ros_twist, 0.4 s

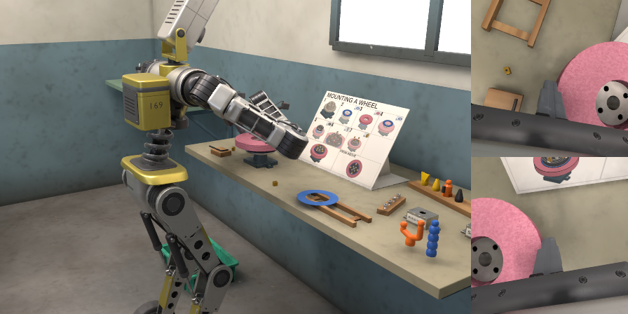R 399 -130 97, 49 5 -87, 10 -99 1, 0. L 377 87 97, 49 5 -87, 11 -99 1, 0. Base. Camera -677 -1562 619, 50 81 -30, 85 -52 0

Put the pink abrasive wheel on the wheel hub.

right_twist: {linear: {x: 0.002, y: 0.002, z: -0.038}, angular: {x: 0.00, y: 0.00, z: 0.00}}
right_gripper: {position: 0.000}
left_twist: {linear: {x: 0.001, y: 0.000, z: -0.038}, angular: {x: 0.00, y: 0.00, z: 0.00}}
left_gripper: {position: 0.000}
cmd_vel: {linear: {x: 0.000, y: 0.000}, angular: {z: 0.000}}
